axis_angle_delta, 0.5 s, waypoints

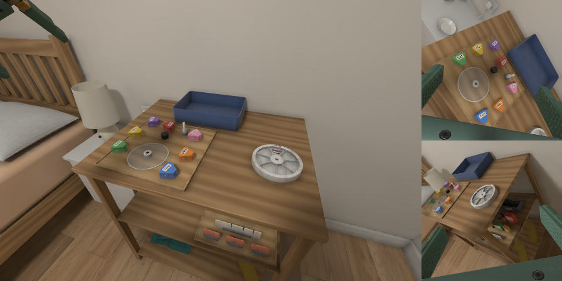R 492 -458 1092, 57 75 -34, 69 -66 -31, 110. L 399 457 1167, 70 29 -66, 65 -63 42, 110. Base. Head 24 37. Camera 217 33 1231, 73 33 -60, 41 -91 0

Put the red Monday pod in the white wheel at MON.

right position: 0.0 0.2 0.1; rotation: -0.95 0.32 -0.03 0.1
left position: 0.0 0.2 -0.1; rotation: -0.99 0.15 -0.06 0.1
base: 1.9 7.6 0.7
